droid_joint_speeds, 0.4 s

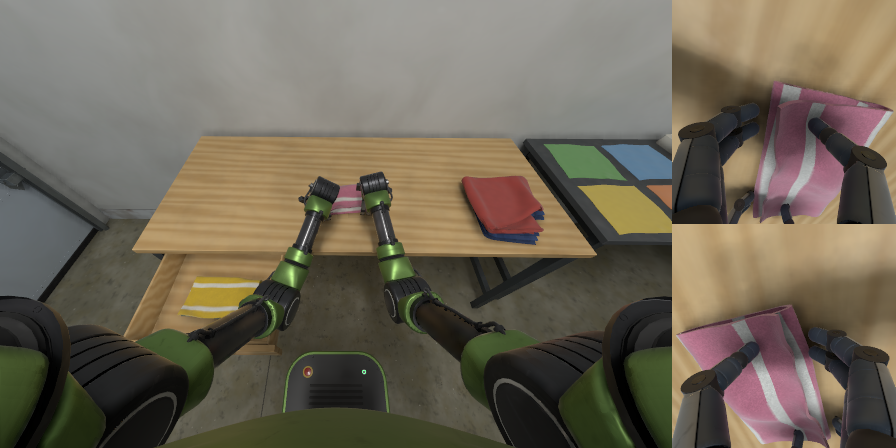R joints -11 27 82 -13 -62 -163, 712 -120 823, 14 0 -99, -99 8 -14, 54, tips 0 -36 146, 12 35 147, -12 35 146. L joints -20 26 83 -26 -68 -144, 683 53 823, 14 0 -99, 96 25 13, 54, tips 0 36 146, 12 -35 146, -12 -35 146. Torso joints 538. Base. Head 0 54. Camera 108 0 1534, 58 0 -82, 0 -100 0

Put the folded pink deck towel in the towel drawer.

[0.00, 0.00, -0.01, -0.01, 0.03, 0.00, 0.62, 0.000, 0.012, 0.000, 0.000, -0.014, 0.000, 0.000, -0.013, 0.000, 0.00, 0.00, -0.01, -0.01, 0.03, 0.01, 0.62, 0.000, -0.013, 0.000, 0.000, 0.013, 0.000, 0.000, 0.013, 0.000, 0.000, 0.000, 0.000, 0.000, 0.00, 0.00]
